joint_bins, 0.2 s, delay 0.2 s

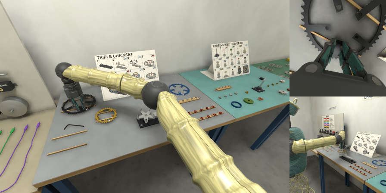R joints 93 -19 92 56 -89 -93 -139, 706 437 880, 1 -1 -100, 57 -82 1, 22. Torso joints 519. Base. Camera 138 5 1383, 81 5 -59, 6 -100 0

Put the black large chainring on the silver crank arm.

127 128 130 128 126 127 128 50 127 128 128 128
